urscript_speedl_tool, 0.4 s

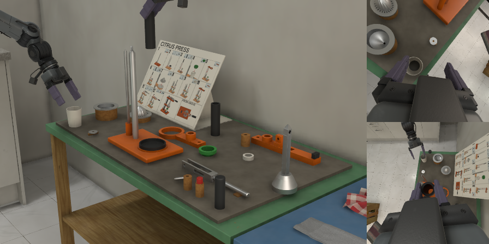R -115 233 1742, -53 74 40, 60 0 80, 32. L -434 568 1894, 51 81 -28, -38 -8 -92, 94. Base. Camera 1467, 0 33 94, 100 1 0

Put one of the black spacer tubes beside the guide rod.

speedl(in_tool([0.119, -0.093, 0.009, 0.33, -0.01, -0.39]), a=5) # right
rq_move(254) # right
speedl(in_tool([-0.081, -0.082, -0.051, 0.12, 0.16, 0.13]), a=5) # left
rq_move(0) # left
set_base([0.000, 0.000, 0.000])
